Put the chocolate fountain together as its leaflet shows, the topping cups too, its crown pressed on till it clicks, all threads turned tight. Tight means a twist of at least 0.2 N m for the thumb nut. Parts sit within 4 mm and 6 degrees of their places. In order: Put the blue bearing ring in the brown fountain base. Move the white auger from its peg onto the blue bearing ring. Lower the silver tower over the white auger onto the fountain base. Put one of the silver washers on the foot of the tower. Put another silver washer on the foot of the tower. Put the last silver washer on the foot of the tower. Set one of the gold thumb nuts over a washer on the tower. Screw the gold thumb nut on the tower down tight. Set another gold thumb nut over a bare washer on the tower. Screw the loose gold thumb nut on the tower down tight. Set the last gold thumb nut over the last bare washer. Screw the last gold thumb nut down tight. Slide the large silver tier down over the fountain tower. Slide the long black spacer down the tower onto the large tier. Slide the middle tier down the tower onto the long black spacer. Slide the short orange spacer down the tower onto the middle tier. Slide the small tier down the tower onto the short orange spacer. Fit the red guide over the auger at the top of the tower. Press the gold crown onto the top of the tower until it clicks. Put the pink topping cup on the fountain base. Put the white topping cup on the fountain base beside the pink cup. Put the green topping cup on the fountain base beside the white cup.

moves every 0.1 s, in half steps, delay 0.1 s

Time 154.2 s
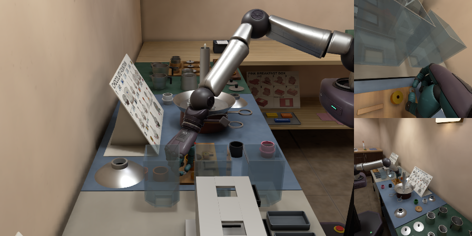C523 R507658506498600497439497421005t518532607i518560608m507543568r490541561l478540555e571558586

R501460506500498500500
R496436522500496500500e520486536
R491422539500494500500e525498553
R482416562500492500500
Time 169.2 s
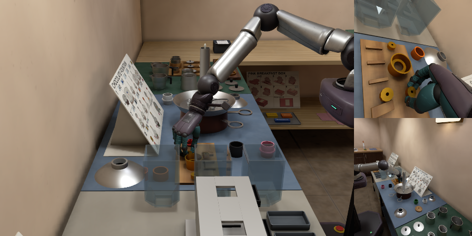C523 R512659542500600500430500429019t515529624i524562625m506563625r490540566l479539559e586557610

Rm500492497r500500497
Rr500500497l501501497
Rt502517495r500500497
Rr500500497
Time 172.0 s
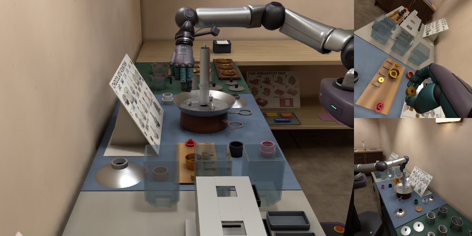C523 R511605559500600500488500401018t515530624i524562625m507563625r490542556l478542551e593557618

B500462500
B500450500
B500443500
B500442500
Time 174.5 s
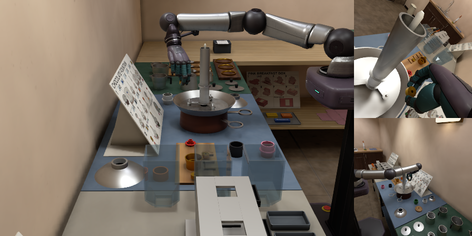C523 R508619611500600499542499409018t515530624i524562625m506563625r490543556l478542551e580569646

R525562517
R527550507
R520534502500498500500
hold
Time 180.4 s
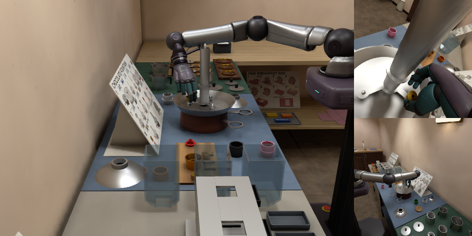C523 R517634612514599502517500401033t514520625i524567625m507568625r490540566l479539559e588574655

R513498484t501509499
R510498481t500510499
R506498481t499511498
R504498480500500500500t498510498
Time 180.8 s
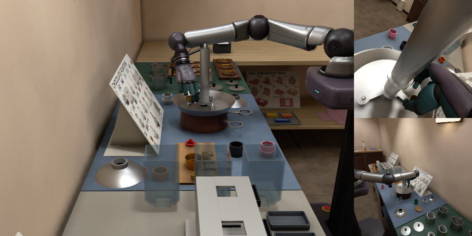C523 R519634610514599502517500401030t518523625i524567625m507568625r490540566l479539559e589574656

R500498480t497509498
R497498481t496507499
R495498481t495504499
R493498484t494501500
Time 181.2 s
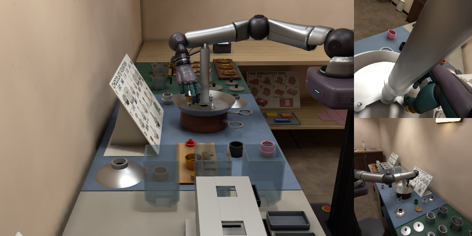C523 R519634608514599502517500401022t519531624i524567625m507568625r490540566l479539559e588574655

R490498486t494498500
R490498490t496496500
R489500494t497495501
R487500495t499494501
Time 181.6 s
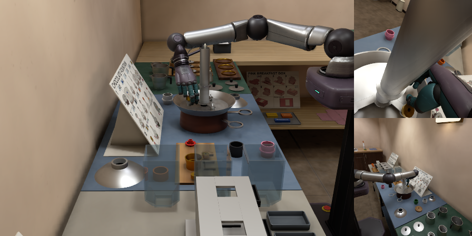C523 R518634606514599502517500401021t513532623i524567625m507568625r490540566l479539559e587573654

R486500497t499493501
R486500499t499492501
R485500503t499492501
R486500508t499492501
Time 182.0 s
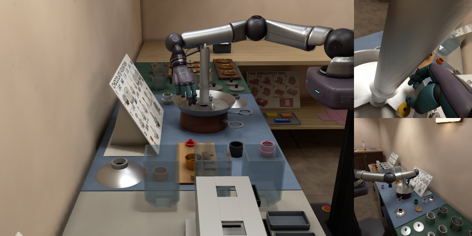C523 R515634605514599502517500401023t514530623i524567625m507568625r490540566l479539559e584574651

R488500510t499491501
R492500513
R493500515t500491501
R495500517t501491502
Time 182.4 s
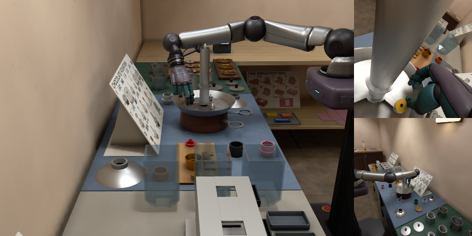C523 R513634605514599502517500402025t513528623i524567625m507568625r490540566l479539559e583574650

R497500518t502491502
R501500518t503491502
R503500519e500512502
R507500518t505496500e501508504
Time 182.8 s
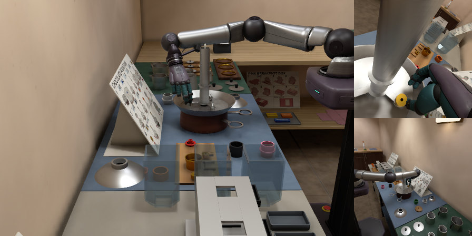C523 R512634608513599502517500402031t511522625i524567625m507568625r490540566l479539559e583574649

R509500516t506498500e505508507
R512500514t506501500
R512498510t505504500
R515500509t505506500
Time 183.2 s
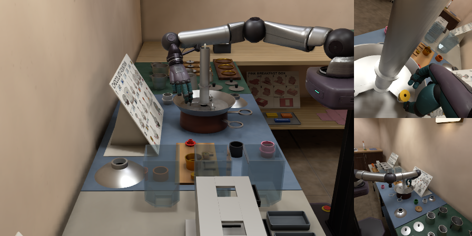C523 R513634611514599502517500402035t514518625i524567625m507568625r490540566l479539559e584575651

R517498507t505507499
R518498503t504508499
R518498501t504509499
R519498497t503510499
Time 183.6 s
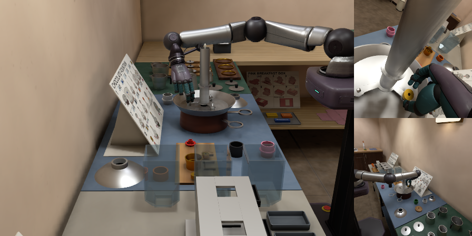C523 R515634612513599503517500401033t516520625i524567625m507568625r490540566l479539559e586575653

R520498494t503510499
R518498489t502511498
R517498487
R513498486t499511498
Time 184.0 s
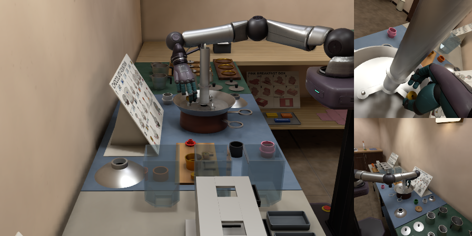C523 R517634612514599503517500401031t518522625i524567625m507568625r490540566l479539559e587574655

R511498484t498510498
R510498481t497509498
R506498481t496507498
R504498480t495505499
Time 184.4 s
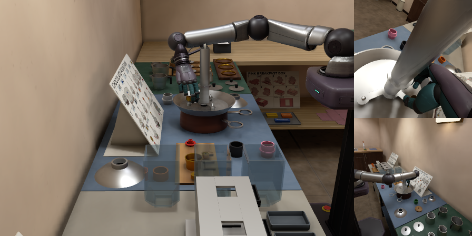C523 R519634610514599503517500401023t519529624i524567625m507568625r490540566l479539559e589574656

R499498482t494503499
R497498481t494501500
R495498483t494499500
R493500484t494497500
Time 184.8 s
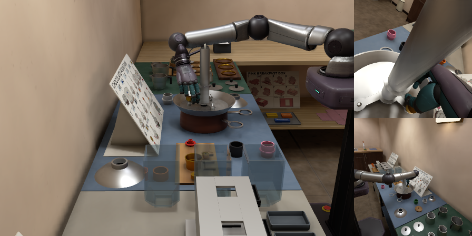C523 R519634608514599502517500401020t517533623i524567625m507568625r490540566l479539559e588574655

R490500486t494495501
R488500488t494494501
R487500492t494493501
R487500495t495493501
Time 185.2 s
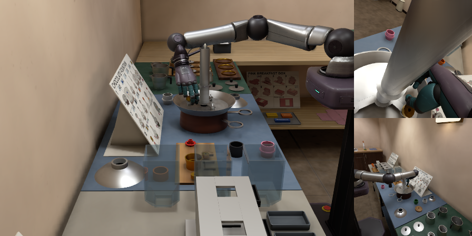C523 R518634605514599502517500401022t515531624i524567625m507568625r490540566l479539559e586574653

R486500499t496492501
R486500501t497492501
R485500505t497492501
R486500508t498491501
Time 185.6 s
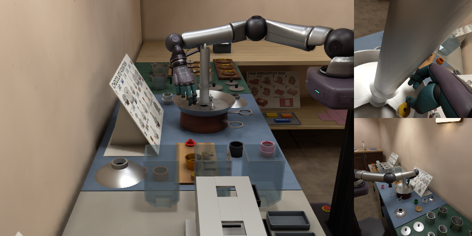C523 R515634605514599502517500401024t513529624i524567625m507568625r490540566l479539559e584574651

R488500510t499491501
R490500512t500491501
R491500515t501491501
R495500517t502492501
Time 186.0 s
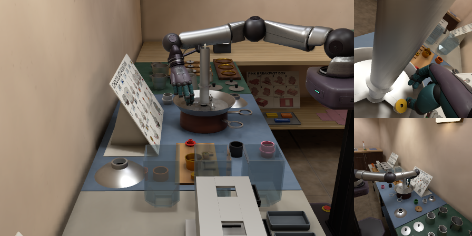C523 R513634605514599502517500402026t511527624i524567625m507568625r490540566l479539559e583574650

R497500518t504493501
R501500518
R503500517t505496501
R505500517t506497501
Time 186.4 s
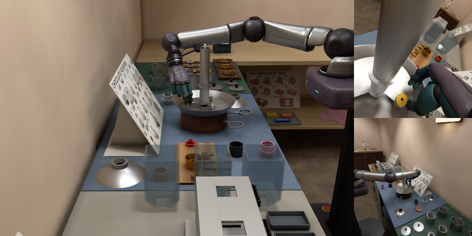C523 R512634608514599502517500402030t511523624i524567625m507568625r490540566l479539559e583574650

R509500516t507498500
R511500516t508499500
R514500513t508501500e512510512
R516498511t508503500e508506512
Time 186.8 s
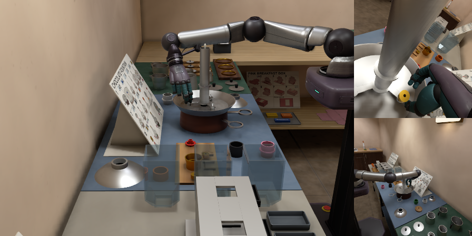C523 R512635610514599502517500402033t512520625i524567625m507568625r490540566l479539559e584574650

R517498507t507505500e510504512
R516498503t505507500e510498510
Rt504508499e503500505
Rt503509499
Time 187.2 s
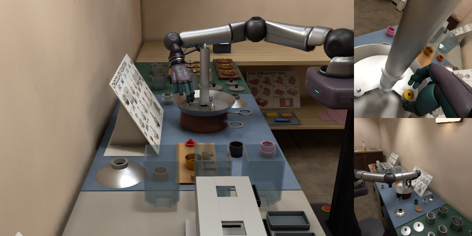C523 R514634612513599502517500402034t517519625i524567625m507568625r490540566l479539559e585575652

Rt502510499
Rt501510499
Rt500511498
Rt500511498
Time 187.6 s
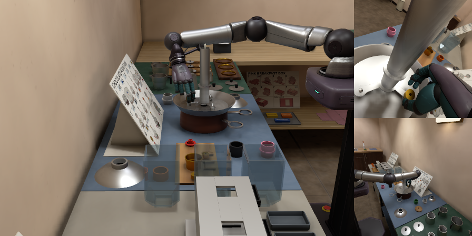C523 R515635613514599503517500401031t517522625i524567625m507568625r490540566l479539559e586575653

R509498496t500512498
R513498496t500512498
R516498493t500513497
R516498489t500513497
R517498485
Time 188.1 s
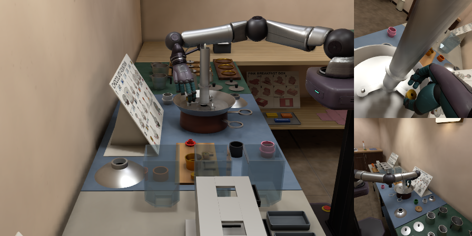C523 R516635613514599503517500401029t516523625i524567625m507568625r490540566l479539559e587574654

R515498483
R512498480t499512497
R510498479t497511497
R506498479
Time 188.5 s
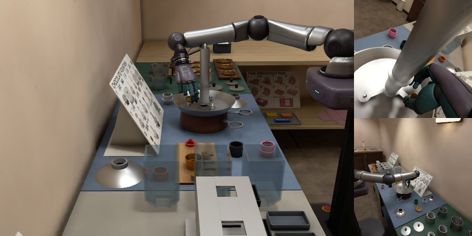C523 R518635612514599503517500401026t519527624i524567625m507568625r490540566l479539559e588574656

R504498480t495505499
R501498482t495502500
R499498482t494499500
R497498483t495497501
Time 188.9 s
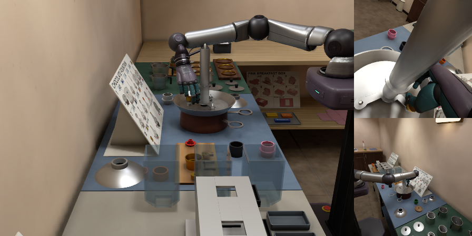C523 R519635608514599502517500401018t517535622i524567625m507568625r490540566l479539559e588574655

R495498485t495495501
R492500486t496493501
R490500490t497492501
R487500492t497492501
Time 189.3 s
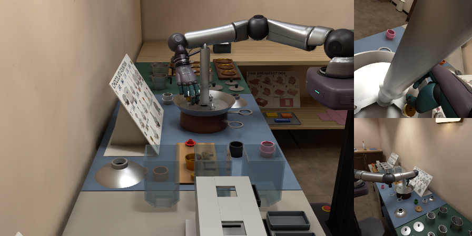C523 R519634606514599502517500401020t514533623i524567625m507568625r490540566l479539559e587574654

R487500495t497492501
R486500497t497491501
R486500499
R485500503t497491502
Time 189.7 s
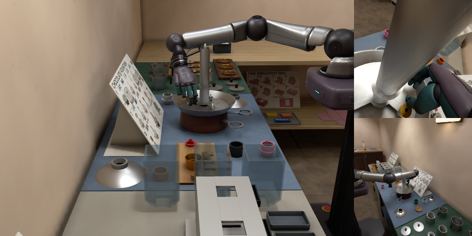C523 R516634605514599502517500401023t514529623i524567625m507568625r490540566l479539559e585574652

R486500508t498491502
R488500510t498490502
R490500512
R491500517t500490501
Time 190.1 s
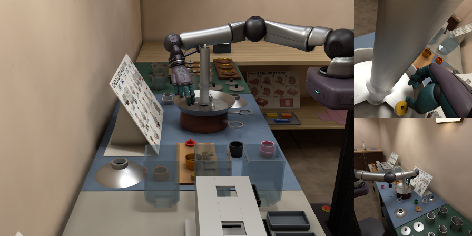C523 R514634605514599502517500402026t513527624i524567625m507568625r490540566l479539559e583574650

R493500517
R496500520t502492501
R499500518t504493501
R501500518t504496500
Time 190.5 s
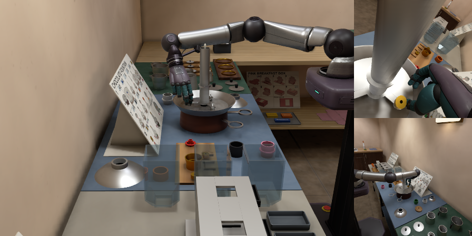C523 R512634607514599502517500402030t511523625i524567625m507568625r490540566l479539559e583574649

R505500517t505498500
R507500516t506500500
R511500516t506500500e506510509
R514498515t507501500
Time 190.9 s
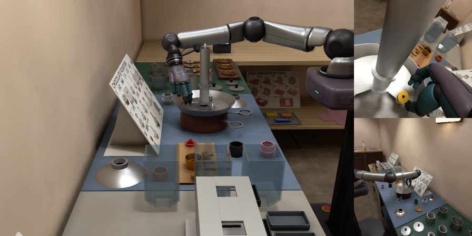C523 R512635609513599502517500402032t512521625i524567625m507568625r490540566l479539559e583575650

R516498513t507503500
R517498509t507504500
R517500505t507506500
R518500501t506507500
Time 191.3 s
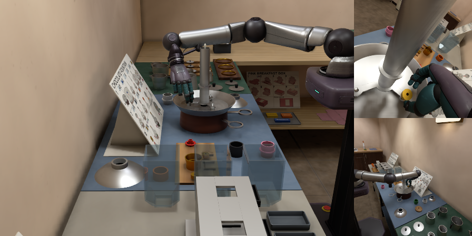C523 R514635612513599502517500402033t514520625i524567625m507568625r490540566l479539559e585575652

R518500499t505509499
R519498495t503510499
R518498493t502510498
R518498489t500510498
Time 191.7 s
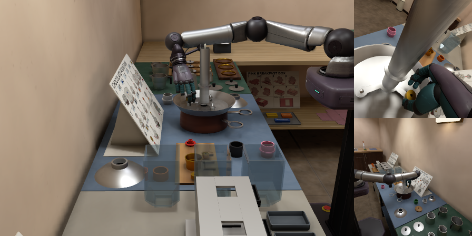C523 R516635613513599503517500401032t519521625i524567625m507568625r490540566l479539559e587575654

R517498487t499510498
R513498484t498509498
R511498484t497509498
R507498483t496507499
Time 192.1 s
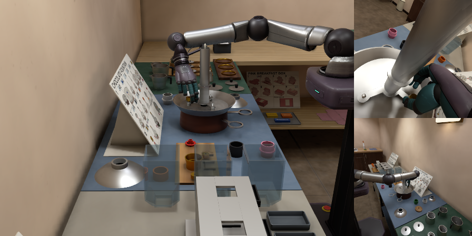C523 R518635611514599503517500401027t520526624i524567625m507568625r490540566l479539559e588574655

R506498481t495506499
R502498480t494504499
R500498480t493503499
R497500481t493501499
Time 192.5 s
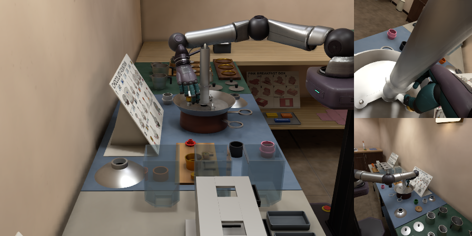C523 R519635609514599503517500401023t519530624i524567625m507568625r490540566l479539559e589574656

R495500485t493499500
R492500486t494497500
R490500488t494495501
R488500490t495494501
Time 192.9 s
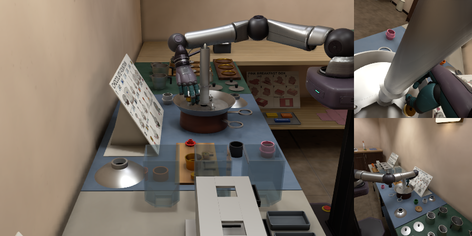C523 R519635606514599502517500401020t516532623i524567625m507568625r490540566l479539559e587574655

R487500493t495493501
R486500497t496493501
R486500499t497492501
R485500503
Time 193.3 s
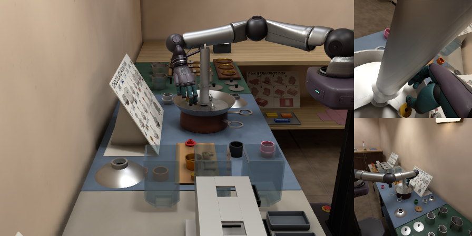C523 R516635605514599502517500401023t513530623i524567625m507568625r490540566l479539559e586574653

R485500505t498492501
R488500508t499491501
R490500510
R491500515t501492501
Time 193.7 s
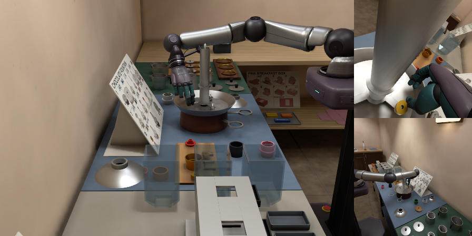C523 R514635605514599502517500401026t512527624i524567625m507568625r490540566l479539559e583575650

R493500517
R497500518t503493501
R499500518
R501500518t504495501
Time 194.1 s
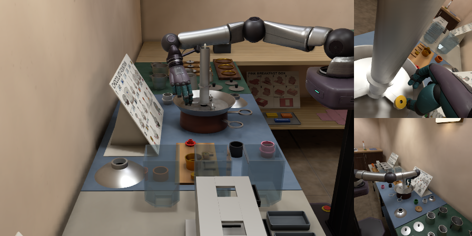C523 R512635607514599502517500401029t511524624i524567625m507568625r490540566l479539559e583575649

R505500517t505496501
R507500518
R511500516t506498501
R514500515t507499501
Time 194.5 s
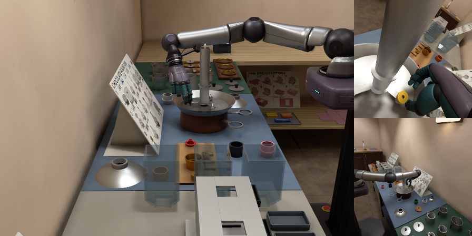C523 R512635609513599502517500402031t511522625i524567625m507568625r490540566l479539559e583575650

R516500511t507501501
R517500509t507504500
R517500505t507506499
R514498503t506507499
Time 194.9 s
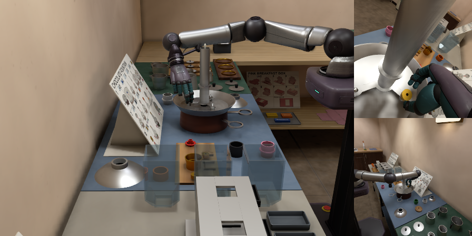C523 R513635612513599502517500401034t514519626i524567625m507568625r490540566l479539559e585574652

Rt505508499
Rt503509499
Rt502510498
Rt501511498
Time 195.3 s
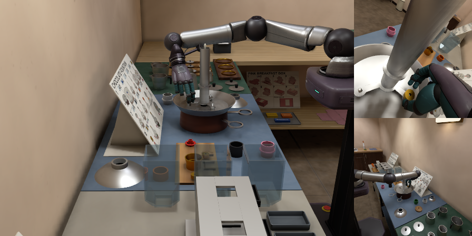C523 R515635612513599503517500401033t518520625i524567625m507568625r490540566l479539559e586574653

Rt501511498
Rt500512498
R505498495e498506500
R509498498t500513497e505510505
R513498496t500513497e507506507
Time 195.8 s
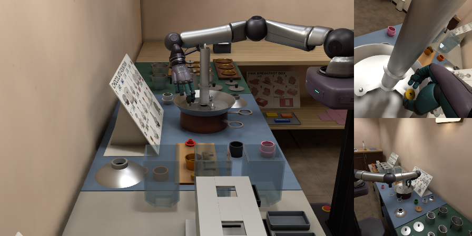C523 R515635613514599503517500401031t517522625i524567625m507568625r490540566l479539559e586574653

R516498493t500513497e505502507
R514498488t501513497e505500505
R515498486
R513498484t501513497
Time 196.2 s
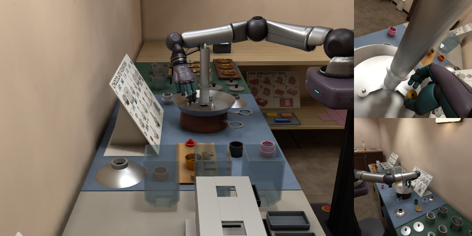C523 R517635613514599503517500401029t516524625i524567625m507568625r490540566l479539559e587575655

R511496484t499513497
R509496483t498513497
R507496483
R507496483t495510498
